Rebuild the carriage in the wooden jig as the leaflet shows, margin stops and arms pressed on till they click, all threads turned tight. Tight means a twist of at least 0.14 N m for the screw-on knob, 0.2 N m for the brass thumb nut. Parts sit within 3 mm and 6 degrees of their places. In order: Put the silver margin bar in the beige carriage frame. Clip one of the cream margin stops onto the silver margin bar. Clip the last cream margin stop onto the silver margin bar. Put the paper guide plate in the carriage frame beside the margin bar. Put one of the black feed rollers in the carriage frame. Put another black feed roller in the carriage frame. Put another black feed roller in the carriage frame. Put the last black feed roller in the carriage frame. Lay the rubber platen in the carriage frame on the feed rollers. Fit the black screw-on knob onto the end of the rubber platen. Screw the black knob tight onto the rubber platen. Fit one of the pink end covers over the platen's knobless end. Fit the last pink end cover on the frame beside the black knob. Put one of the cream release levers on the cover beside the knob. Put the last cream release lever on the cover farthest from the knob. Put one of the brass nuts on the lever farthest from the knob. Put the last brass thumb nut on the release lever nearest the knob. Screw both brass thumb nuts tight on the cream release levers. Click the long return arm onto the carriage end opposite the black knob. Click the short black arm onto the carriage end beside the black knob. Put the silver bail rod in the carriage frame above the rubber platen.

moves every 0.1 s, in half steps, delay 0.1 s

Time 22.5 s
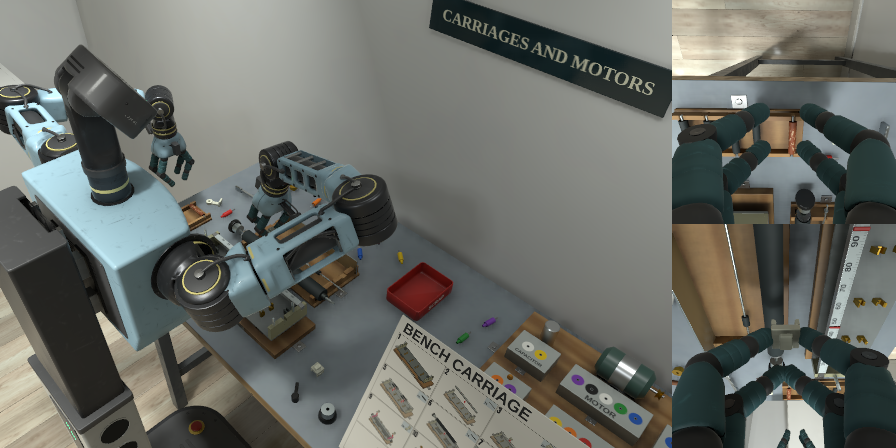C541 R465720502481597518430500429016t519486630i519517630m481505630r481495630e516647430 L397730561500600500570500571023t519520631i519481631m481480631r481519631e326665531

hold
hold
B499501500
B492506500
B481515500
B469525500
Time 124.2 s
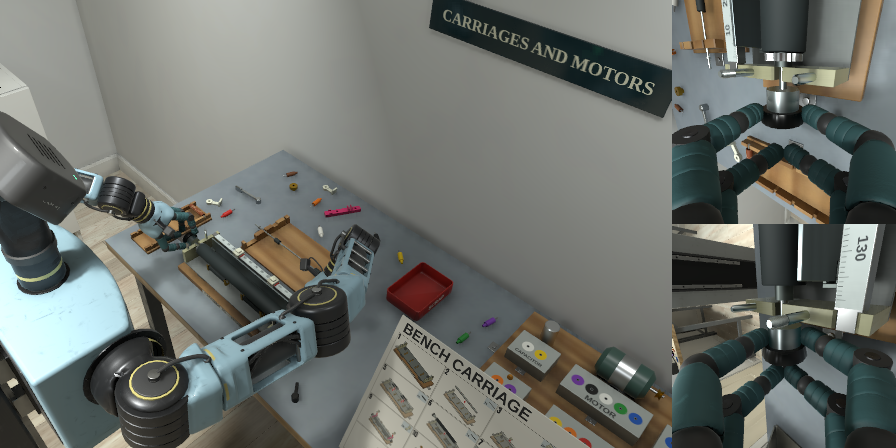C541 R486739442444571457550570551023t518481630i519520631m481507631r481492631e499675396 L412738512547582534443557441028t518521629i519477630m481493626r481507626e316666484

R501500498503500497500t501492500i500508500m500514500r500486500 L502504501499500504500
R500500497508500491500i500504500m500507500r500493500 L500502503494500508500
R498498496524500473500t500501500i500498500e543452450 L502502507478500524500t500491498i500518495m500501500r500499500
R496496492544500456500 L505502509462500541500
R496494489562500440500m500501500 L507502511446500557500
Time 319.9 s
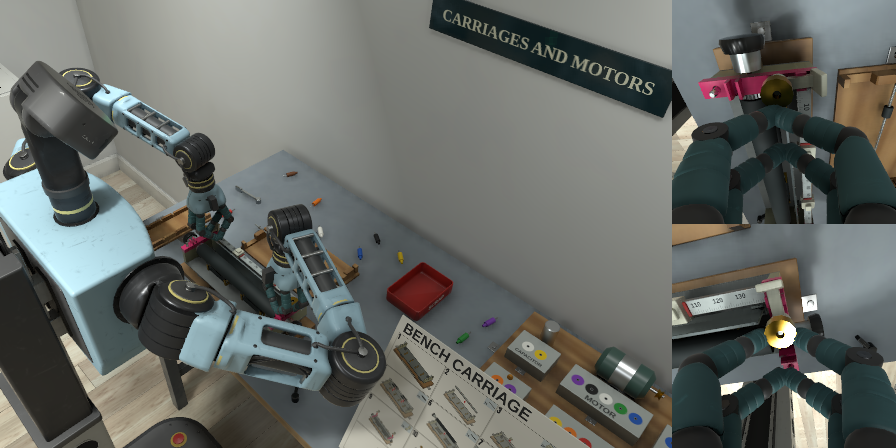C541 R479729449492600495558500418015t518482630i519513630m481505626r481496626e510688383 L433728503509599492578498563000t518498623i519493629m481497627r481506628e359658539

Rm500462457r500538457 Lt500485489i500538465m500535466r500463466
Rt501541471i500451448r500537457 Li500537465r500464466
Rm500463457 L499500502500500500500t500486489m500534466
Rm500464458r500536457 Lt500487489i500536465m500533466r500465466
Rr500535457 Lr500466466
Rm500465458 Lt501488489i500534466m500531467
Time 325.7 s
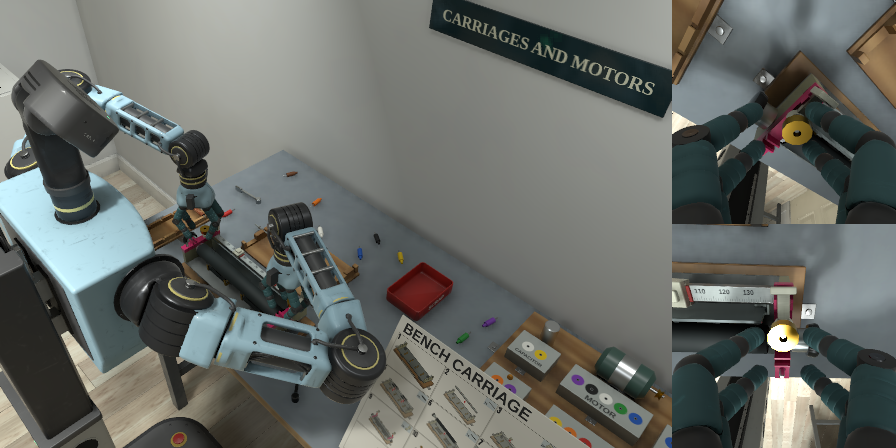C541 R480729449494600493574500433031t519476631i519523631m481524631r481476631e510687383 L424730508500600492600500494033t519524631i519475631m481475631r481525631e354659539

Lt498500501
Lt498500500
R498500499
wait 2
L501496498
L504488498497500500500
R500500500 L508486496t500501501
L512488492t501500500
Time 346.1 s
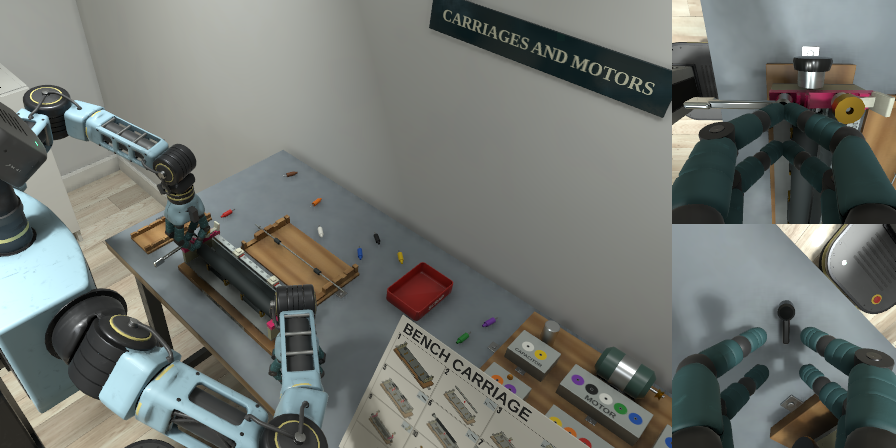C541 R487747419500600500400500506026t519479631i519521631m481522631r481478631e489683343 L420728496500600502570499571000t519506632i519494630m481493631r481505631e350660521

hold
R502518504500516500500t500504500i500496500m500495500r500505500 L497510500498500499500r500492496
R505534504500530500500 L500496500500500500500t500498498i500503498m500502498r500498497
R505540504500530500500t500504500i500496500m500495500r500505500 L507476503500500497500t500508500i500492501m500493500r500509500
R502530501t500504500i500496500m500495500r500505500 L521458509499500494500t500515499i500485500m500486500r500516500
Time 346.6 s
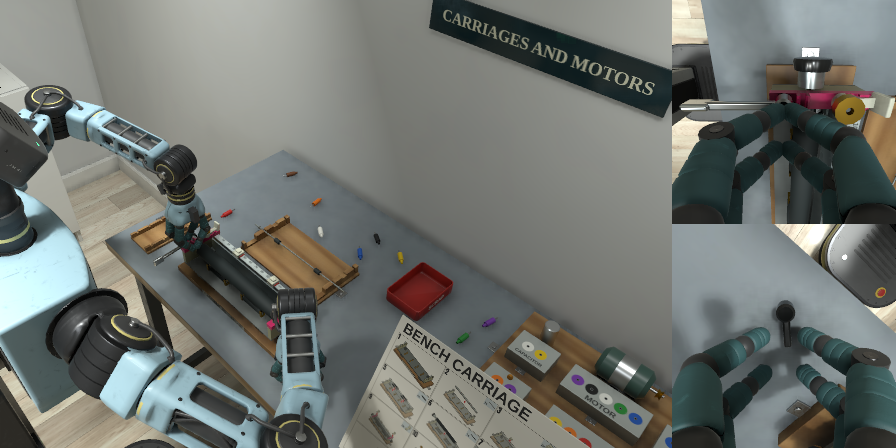C541 R488752420500600500402500518019t519482631i519518631m481517631r481483631e488685344 L421728496499600502570499572000t519508631i519493630m481491630r481506630e350659521

R497516497t500504500i500496500m500495500r500505500 L549460522496502489500t500514500i500485501r500516501
Rt500504500i500496500m500495500r500505500 L579480533494502485500t500509500e541492494
Rt500504500i500496500m500495500r500505500 L604502546492502481500i500495500r500505500e555506493
Rt500504500i500496500m500495500r500505500 L612516552495502478500m500498500
Rt500504500i500496500m500495500r500505500 L615520554494502475500
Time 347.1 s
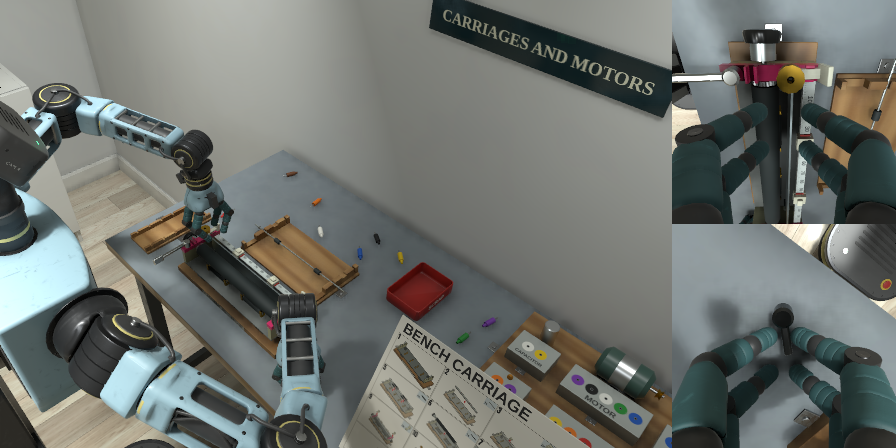C541 R488753419500600500402500521009t519488631i519513631m481511631r481488631e488685344 L435723502507600498570496571027t519522631i519479631m481479631r481522631e355658520

Rt500504500i500496500m500495500r500505500 L614522553496502473500
Ri500498500m500495500r500506500 L612522552494502475500
R497504500t500499500i500501500 L612526552494502475500
Rt500505498i500492497m500493497r500508497 L608538551496502476500
Rt500515492i500477488m500480488r500521488 L597550545496502476500
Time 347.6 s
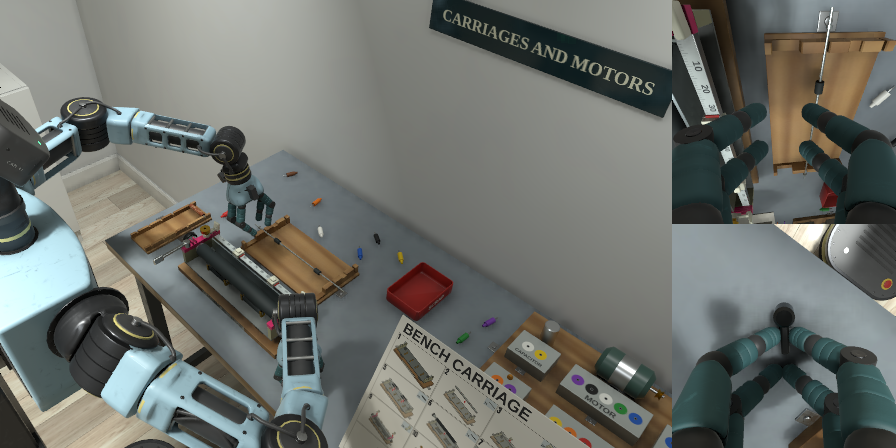C541 R488753419501600501402500521004t519490631i519511631m481505631r481492632e488685344 L462729514525597493570487570027t519522631i519478631m481478631r481522631e372666516

Rt500523487i500466478m500469477r500532477 L569566532
R496500499t500524485i500465475m500468474r500535474 L537572517499500489500
R497488497500496500500t500523486r500534475 L512556507
R496472499500488500500
R488456506500462500500m500469476
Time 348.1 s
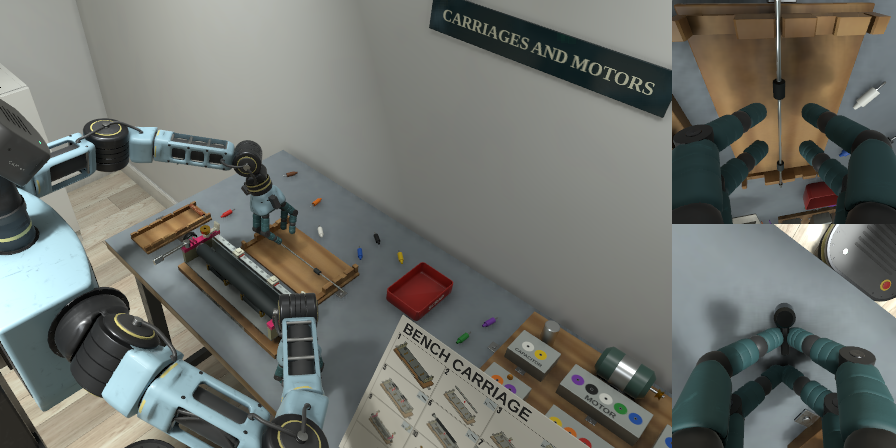C541 R488752419500600500402500519000t519493630i519509630m481503629r481494630e488685343 L471741518532594491569484570027t519522631i519478631m481478631r481522631e379674512

R477448512500432500500
R472450519500410500500 L496500499501500498500
R468456521500402500500
R468462521498400499500
R468464521500400500500 L498498499
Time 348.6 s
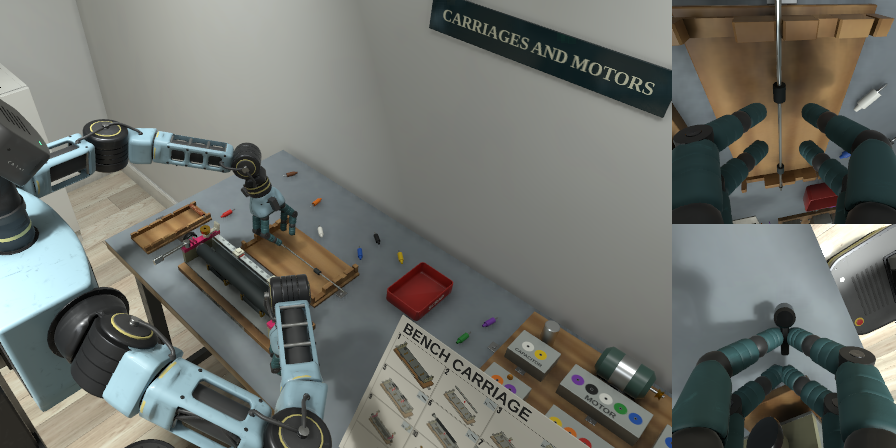C541 R484743422500600501405500468000t519493630i519509630m481503630r481494630e489683345 L471741518532594492569483570027t519522631i519478631m481478631r481522631e378674512

R469466519500400500500
R471468517500400500500
R469470519500400500500
R469470519500400500500e509494530
R469470519500400500500
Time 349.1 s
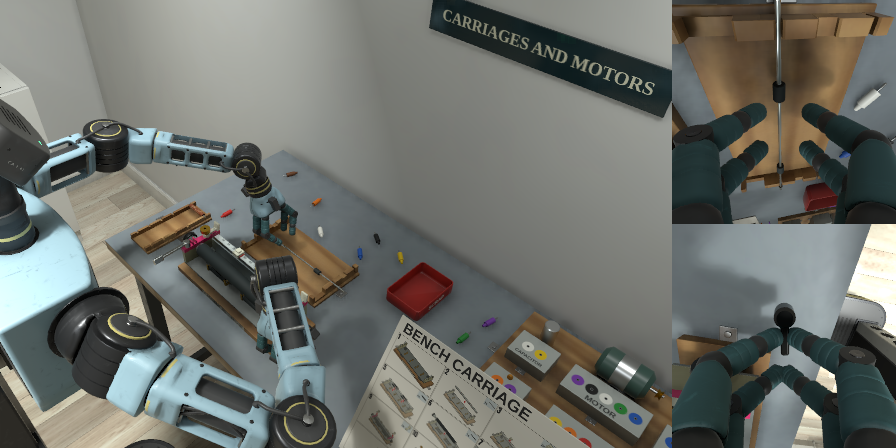C541 R478736426500600500451500413000t519493630i519509630m481503630r481494630e491683350 L471741518532594492569483570027t519522631i519478631m481478631r481522631e378674512

R468470518500400500500
R468468518500400500500
R467468519500400500500
R465468521500400500500
R463470524500402500500
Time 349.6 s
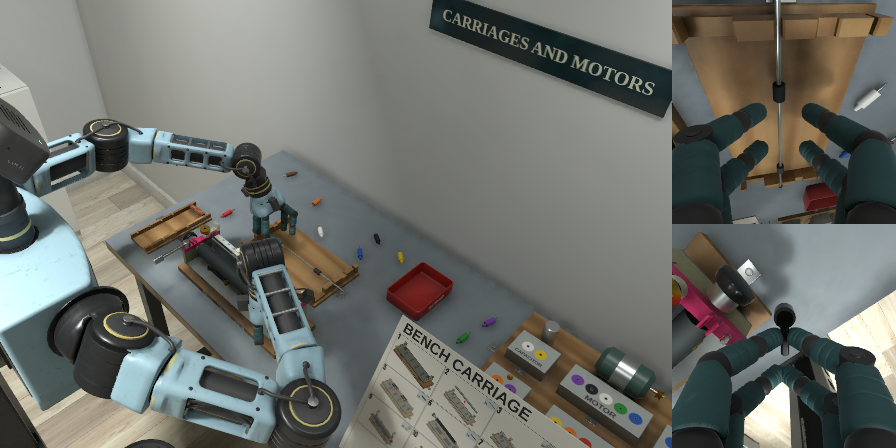C541 R472730430500600500521500402000t519493630i519509630m481503630r481494630e493682357 L471741518532594492569482570027t519522631i519478631m481478631r481522631e379674512

R461482523500410500500
R465496521500424500500
R476504514500450500500
R487504507500474500500
hold
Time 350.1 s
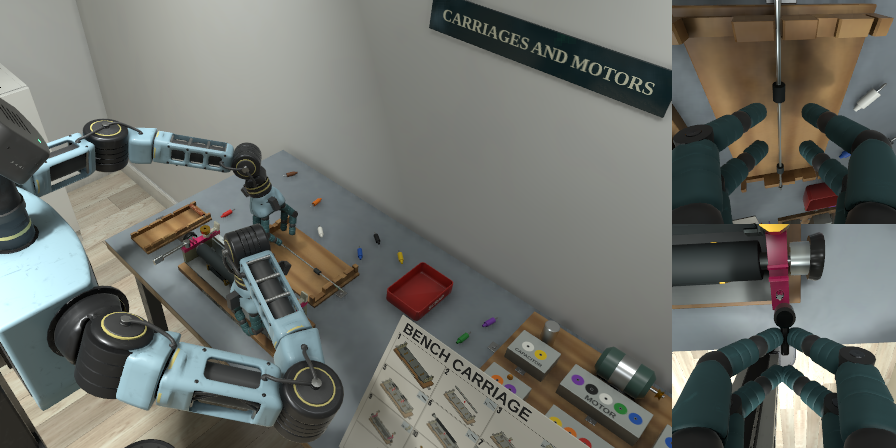C541 R465728435500600500570500428000t519493630i519509630m481503630r481494630e494683364 L471741518532594492569483570027t519522631i519478631m481478631r481522631e379674512

hold
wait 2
R502500504
R505500507500500497500
R507500511498500496500
R508500509
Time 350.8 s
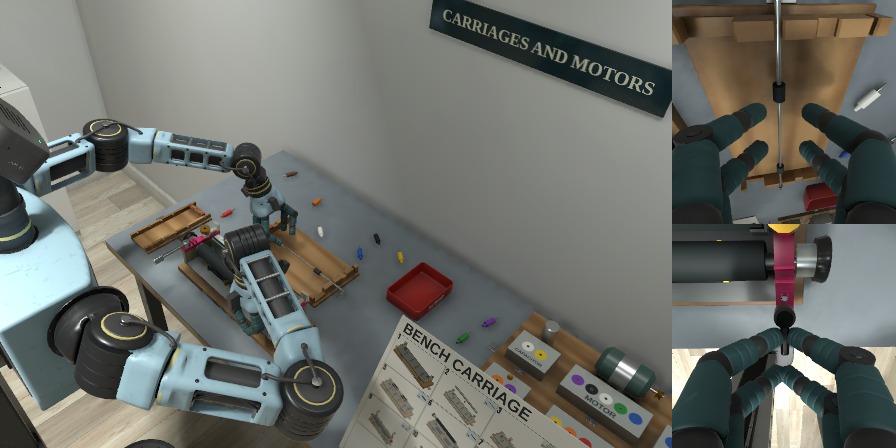C541 R466728436501600500571499430000t519493630i519509630m481503630r481494630e494683366 L471741518532594492569482570027t519522631i519478631m481478631r481522631e378674512

R507500508498500496500
R503500505
R500502503
R500506500
R498508499
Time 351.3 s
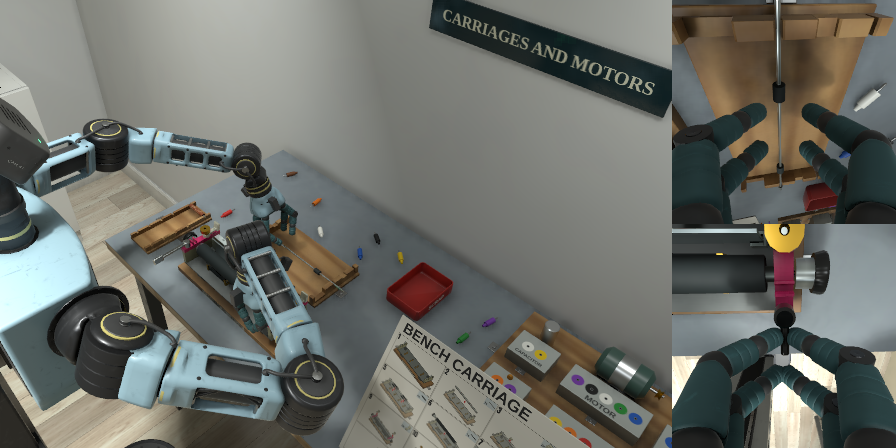C541 R467728437503600499571497430000t519493630i519509630m481503630r481494630e494684368 L471741518532594492569483570027t519522631i519478631m481478631r481522631e378674512

R498510499
R497512497
R497512497
R498512499t500522488i500465475
R500512500
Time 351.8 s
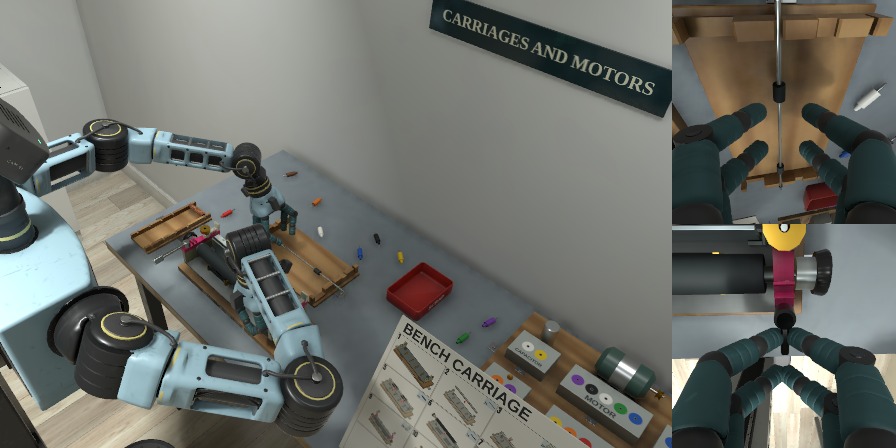C541 R467730437503600499571497430000t519493630i519509630m481503630r481494630e494684367 L471741518533594492569482570027t519522631i519478631m481478631r481522631e379674512

R499510502
hold
R498498499
hold
hold
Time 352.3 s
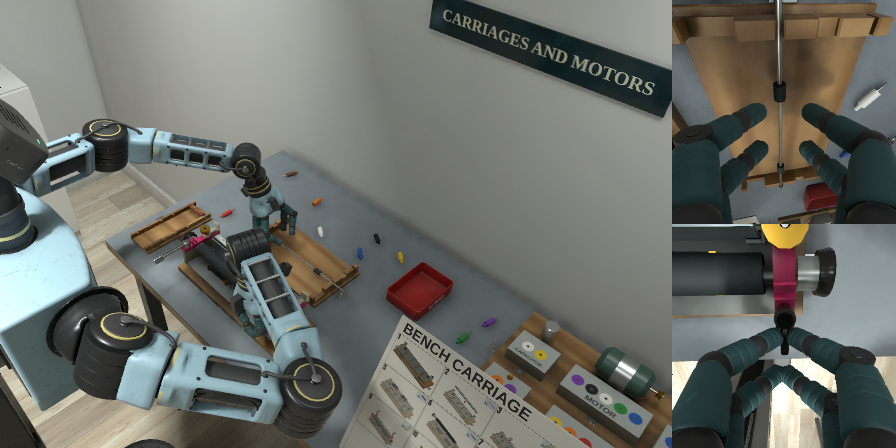C541 R467732437503600499571497430000t519493630i519509630m481503630r481494630e493685367 L471741518533594492569482570027t519522631i519478631m481478631r481522631e379674512

hold
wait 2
Rt500520489i500468478m500471479r500531478
R497498500t500509496i500484492m500486492r500515492
R497496500t500499500i500501500m500501500r500499500
R497494500t500497500i500503500m500503500r500497500
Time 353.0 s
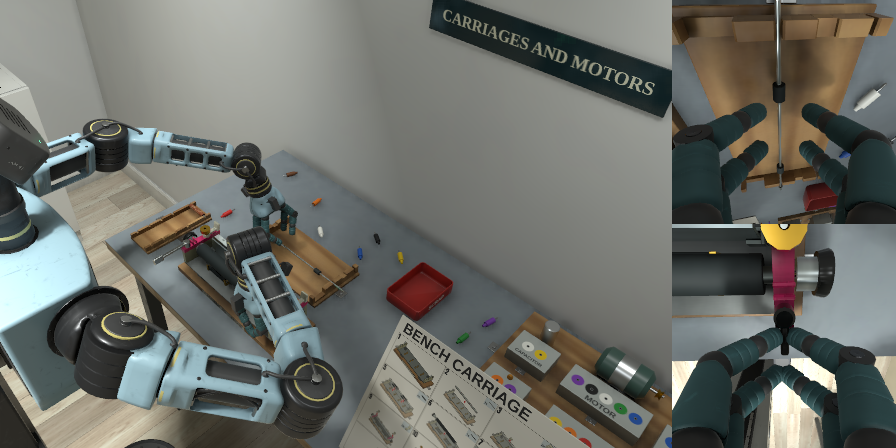C541 R467732437503600499571497430001t519492630i519509630m481504630r481493631e493685367 L471741518533594492569482570027t519522631i519478631m481478631r481522631e379674512

R498488499t500496500i500504500m500504500r500496500
R498480499t500492500i500508500m500510500r500492500
R498474499t500492500m500511500r500492500
R498472499t500495500i500504500m500509501
R498480499t500498501
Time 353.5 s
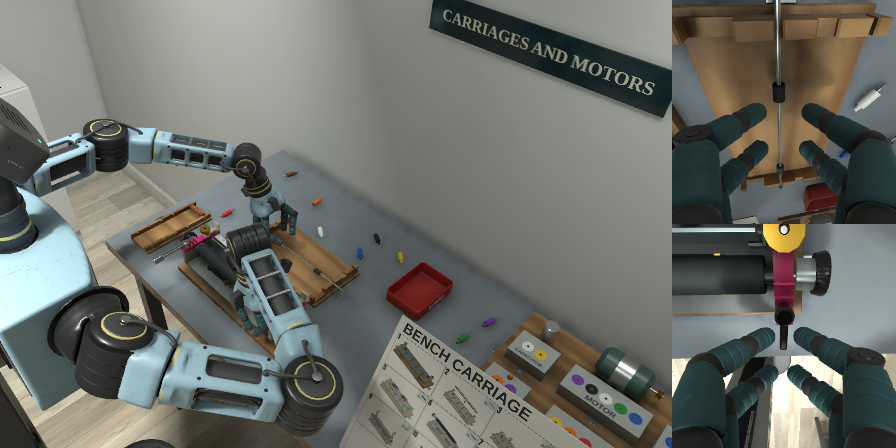C541 R467729437503600499571497430017t519484630i519517631m481512630r481486631e494684367 L471741518532594492569483570027t519522631i519478631m481478631r481522631e379674512

R498488499m500503501
hold
hold
hold
R497498507500544500500t500506500i500496500m500495500r500504500
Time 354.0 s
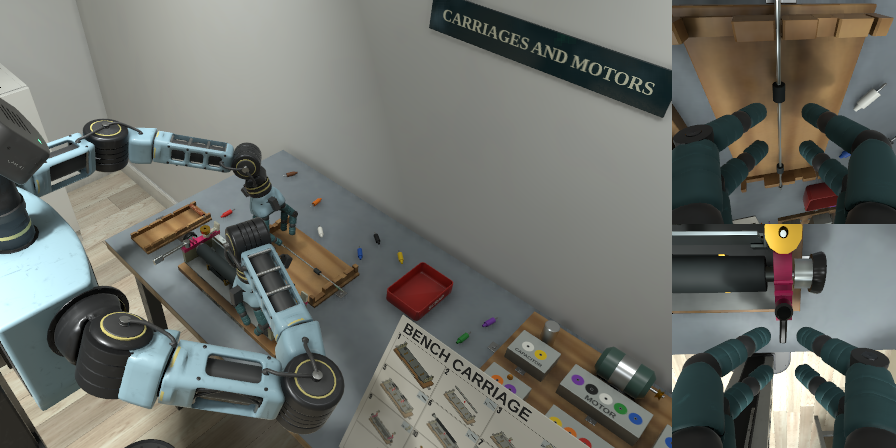C541 R467726437503600499571497430020t519482631i519518631m481518631r481483631e494683368 L471741518532594492569483570027t519522631i519478631m481478631r481522631e378674512

R496498517500586500500
R497500526502622501500t500506500m500495500
R500500528503632500500t500506500i500496501m500495500r500504501
R505500529503636500500t500506500i500496500m500495500r500504500e500496526
R509500528503636500500t500506500i500496500m500495500r500505500e501492521
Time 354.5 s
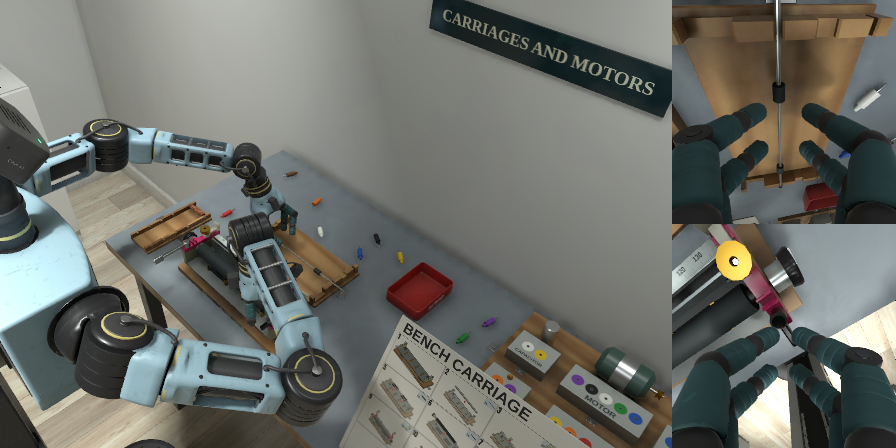C541 R467726441501600498512498401007t519490631i519513631m481512631r481487631e493685372 L471741518532594492569483570027t519522631i519478631m481478631r481522631e379674512

R513500528503636500500t500505500i500495500m500495500r500505500
R514500524503628500500i500495500m500495500r500505500
R512502517503592500500i500495500m500496500r500505500
R507504508m500499500r500502500
R502504501t500504498i500494498m500494498r500505498
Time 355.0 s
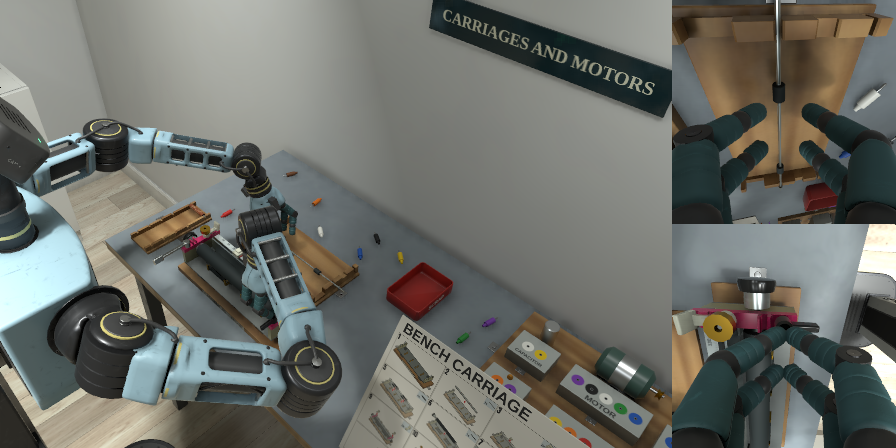C541 R470727447500600499431499428000t519495632i519508632m481507632r481493632e493685375 L471741518532594492569483570027t519522631i519478631m481478631r481522631e378673512

R498506499t500504498i500496498m500495498
R497510497500500500500i500496498
R497514497t500506498i500495497m500494497r500506497
R497516497
R497520497t500508497i500491496m500491496r500509496
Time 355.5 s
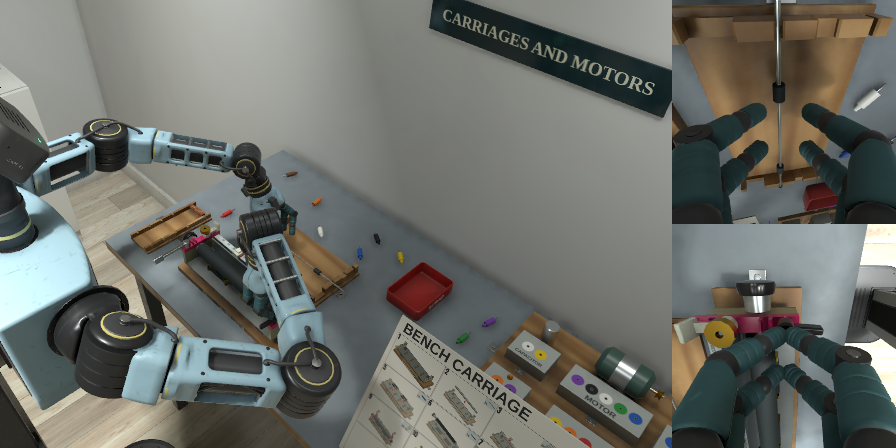C541 R470728447501600500430500429000t519495631i519508631m481506631r481493631e493685375 L471741518533594492569482570027t519522631i519478631m481478631r481522631e379673512

R497522497
R495524496
R495522496
hold
hold
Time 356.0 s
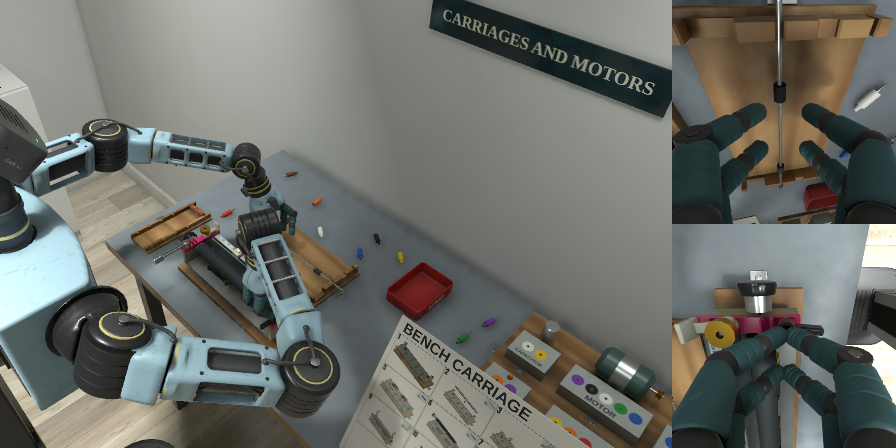C541 R470728447502600499430501429000t519495631i519509631m481505631r481493631e493686376 L471741518533594492569482570027t519522631i519478631m481478631r481522631e379674512

R497510497500500503500t500505498i500493497m500494497r500506497
R499496502499500502500t500496500i500501499m500503499r500498499
R501476508502500501500t500486500i500510500m500513500r500488500
R508458522504500501500t500483500i500513500m500516500r500485500e507472516
R520460552510500503500i500512501e506466531
R534480582515500504500e500474544
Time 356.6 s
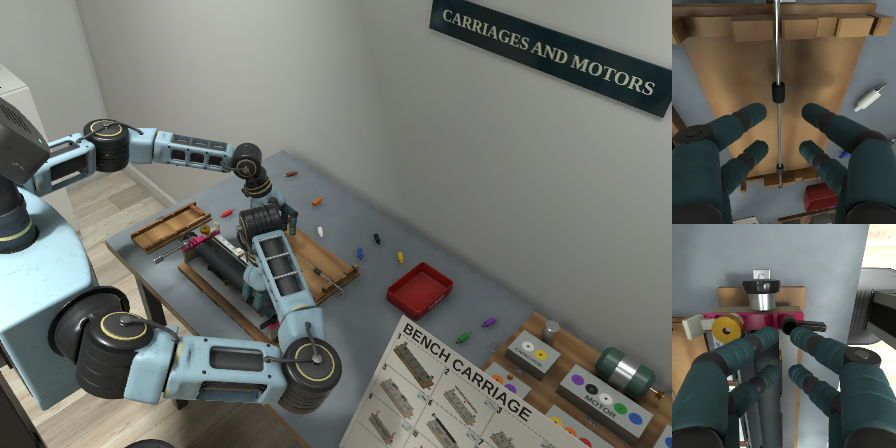C541 R471724449501600500430501429019t519482631i519517631m481517631r481483631e494682378 L471741518532594491569483570027t519522631i519478631m481478631r481522631e378674512

R545502603518498507500
R551514613522498508500
R551520615525498507500
R549522614526498506500
R549522614527498504500
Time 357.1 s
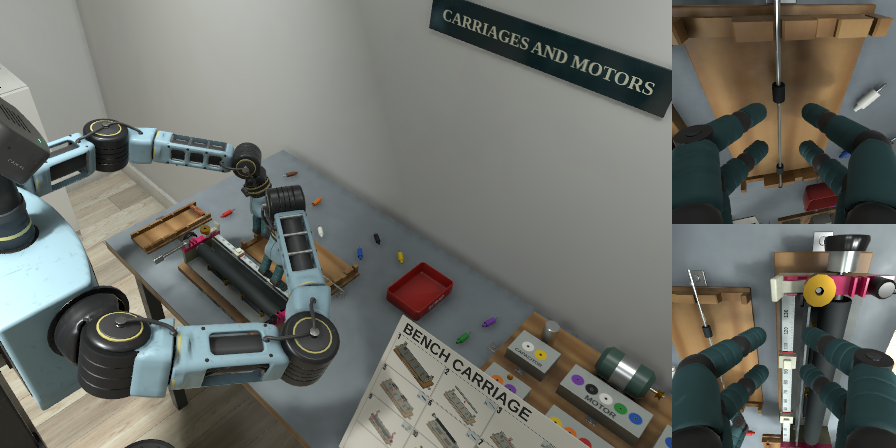C541 R480725469496599511430505428027t519478631i519522631m481522631r481478631e492682388 L471741518532594492569483570027t519522631i519478631m481478631r481522631e378674512

R549526611527498504500
R547536607525500504500
R543552596522500505500
R530566568516500503500
R515572535
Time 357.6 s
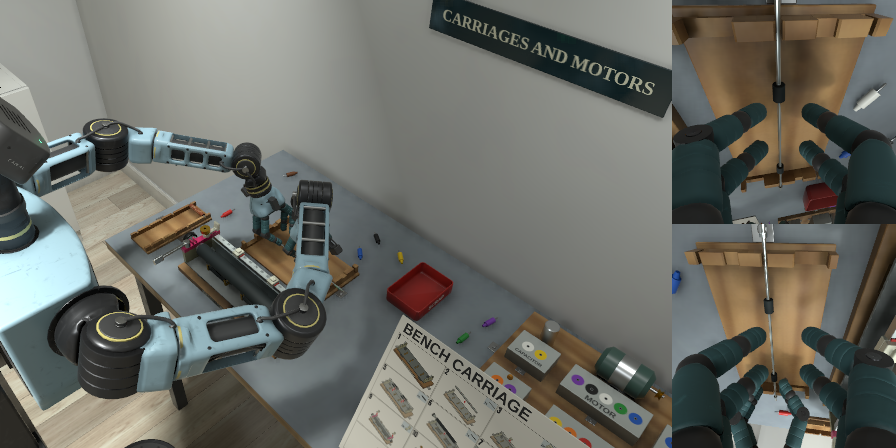C541 R490731493491596527431513429028t519478631i519522631m481522631r481478631e486683401 L471741518533594492569482570027t519522631i519478631m481478631r481522631e378674512

R504554511507500498500
R500530500
hold
hold
hold
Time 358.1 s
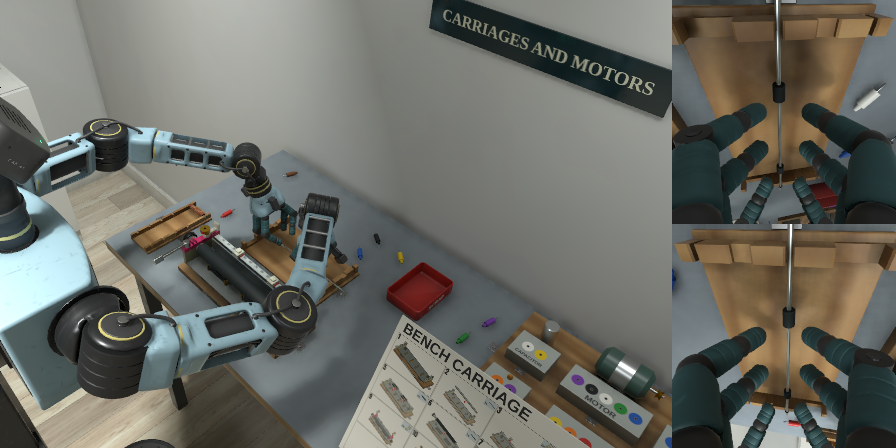C541 R492741497491594532431517430028t519478631i519522631m481522631r481478631e482687404 L471741518533594492569482570027t519522631i519478631m481478631r481522631e378674512

R498516499t500505500i500495500m500495500r500505500 L498518499t500495500i500505500m500504500r500495500
R497530497 L498534499
R497538497t500505500i500494500m500495500 L498542499t500495500m500504500r500495500
R497530497t500505500i500494500m500495500r500505500 L497534497t500495500i500505500m500504500r500495500
R500518497503500500500t500505500i500494500m500495500r500505500 Lt500495500i500505500m500504500r500495500
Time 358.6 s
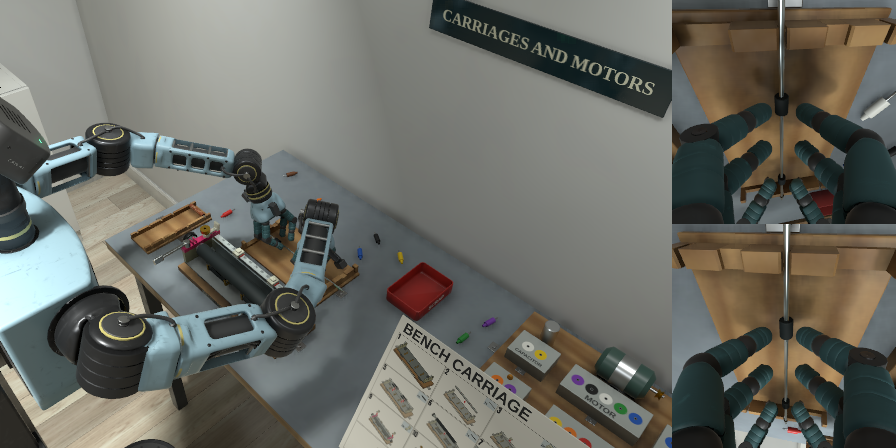C541 R492746497491594532431517430017t519483631i519517631m481517631r481482631e482688405 L471746518532594491569483570018t519517631i519483631m481482631r481517631e379676511

Rt500505500i500494500m500495500r500505500 L497508497t500495500i500505500m500504500r500495500
Rt500505500i500494500m500495500r500505500 Lt500495500i500505500m500504500r500495500
Rt499500500i500499500m500495500r500505500 Lt500499500i500502500m500504500r500495500
Rt500499500i500500499m500495500r500505500 Li500499500m500504501r500495500
R498500499m500495500r500505500 Lt500501500m500504501r500495500
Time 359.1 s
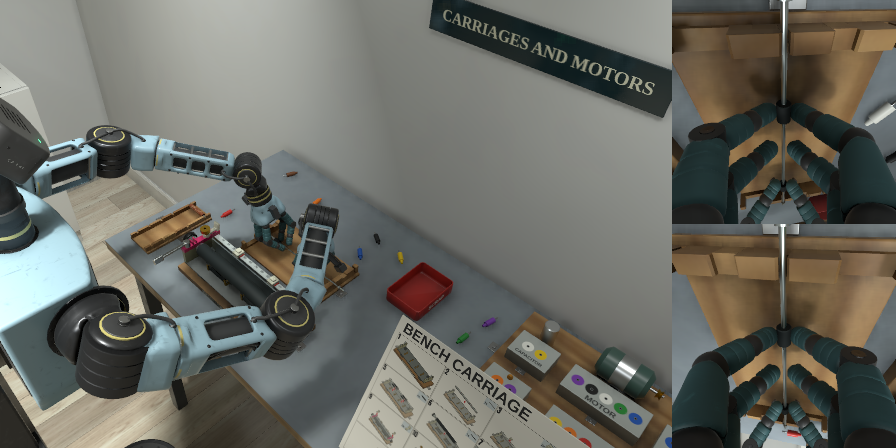C541 R492748497491594533431518430010t518487631i519513632m481509631r481490631e481689404 L471748518533594492569482570010t519513632i519487631m481488631r481509631e379677510

Rm500495500r500505500 Lm500505500r500495500
Rt500503499i500495499m500497499r500503499 Lm500506500
Rt500509496i500485494m500489494r500511494 Lt500496498i500505498m500505498r500496498
Rt500515493i500477489m500481488r500519488 Lt500489495i500515494m500513493r500487493
Rt500516493i500476487m500479487r500521487 Lt500484493i500523490m500521488r500479488
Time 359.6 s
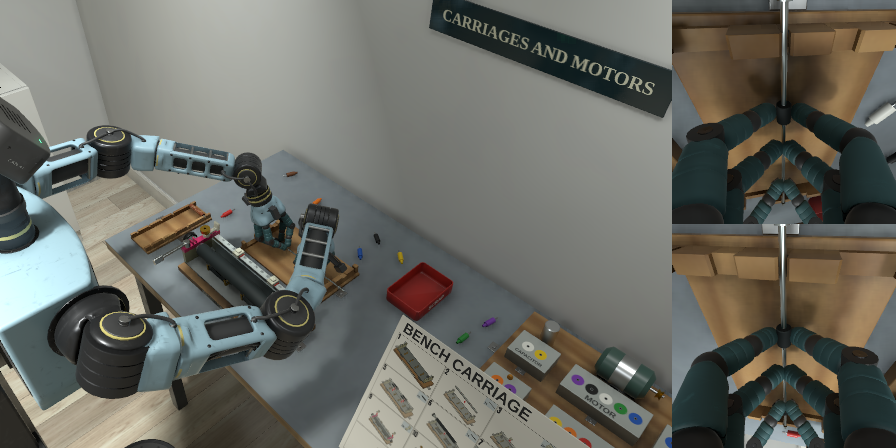C541 R492748497491594533431518430006t519489630i519511631m481505630r481494630e481689404 L471748518533594491569482570008t519511631i519488631m481493631r481505631e379677510

R498496499t500515493i500476487 L500496497t500484492i500524488m500522486r500478486
R497484497 L498484496t500484493m500522487
R497466497 L498466496
R497440495501500498500 L494440495503500497500t500485493
R493414492504500495500 L493416492504500495500r500479487
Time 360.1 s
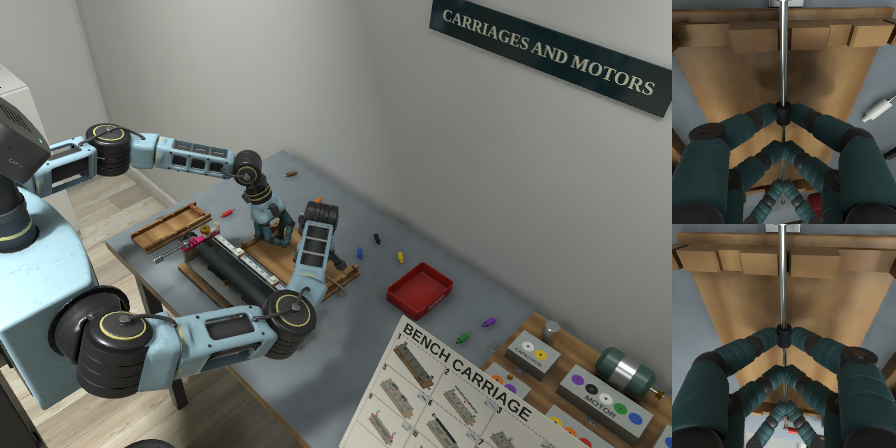C541 R492743497491594533431518430006t519489630i519511631m481505630r481495630e483688403 L471744518533594492569482570006t519510630i519488631m481494630r481504630e378675511

R487392487506500492500 L487390487506500492500
R479380478510500490500 L479378478510500490500
R460388457512500489500 L459384459512500489500
R439406435513500487500 L438406437513500487500
R418438416513500487500 L418438416513500487500
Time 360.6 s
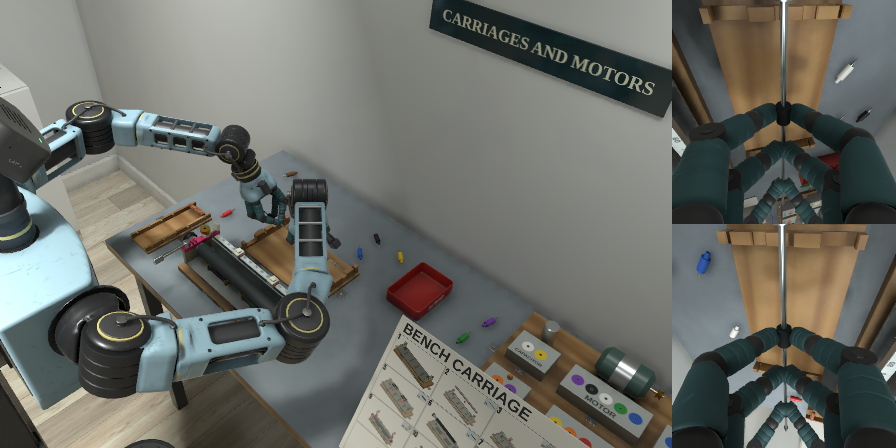C541 R488723493497592539432527432006t519489630i519511631m481505630r481495630e488683397 L467723514539592498567473569006t519510630i519488631m481494630r481504630e371665516

R407466405513500487500 L406466403513500487500
R399488398512500489500 L399488398513502487500
R399500396512498489500 L398500397512502489500e433490510
R399516398510498490500 L399516398510502490500e443500508
R407532405510498490500 L407532405509500492500e461512504
